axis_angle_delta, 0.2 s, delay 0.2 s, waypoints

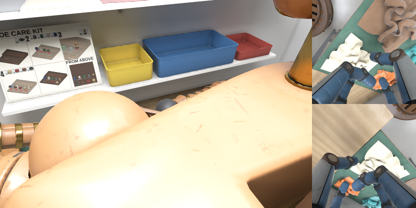R 460 7 185, 24 0 -97, 1 100 0, 45, tips 0 -32 179, -21 0 142, 0 33 179, -72 0 179. L 464 286 187, 24 0 -97, 1 100 0, 45, tips 0 32 179, -21 0 142, 0 -32 179, -72 0 179. Base. Camera -85 233 920, 72 -28 -64, -36 -93 1

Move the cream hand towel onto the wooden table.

right position: -0.6 1.3 -2.0; gripper: 4.5; thumb: 0.0 0.0 0.0; index: 0.0 0.0 0.1; middle: 0.0 0.0 0.0; ring: 0.0 0.0 0.0
left position: -0.4 -0.9 -2.0; rotation: -0.76 -0.64 0.08 0.3; gripper: 4.5; thumb: 0.0 0.0 0.0; index: 0.0 0.0 0.0; middle: 0.0 0.0 0.0; ring: 0.0 0.0 0.0
base: 0.0 0.0 0.0
